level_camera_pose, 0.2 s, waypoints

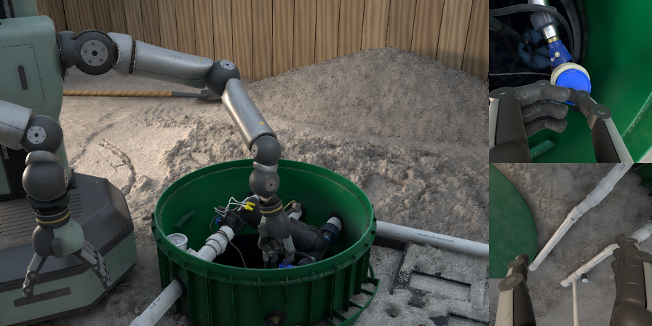R -363 652 819, 0 100 0, 94 0 34, 126, tips 0 -75 145, 23 74 147, 0 74 147, -23 74 147. L 96 824 1124, 24 97 -9, 61 -22 -76, 0, tips 0 0 145, 23 -11 108, 0 -11 108, -23 -11 108. Camera 1007, -1 43 90, 100 2 0
R409663455500600500594500534126t500500500i500500500m500500500r500500500 L524706531524597491561478424000t500500500i500500500m500500500r500500500

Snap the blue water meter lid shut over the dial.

L523709529
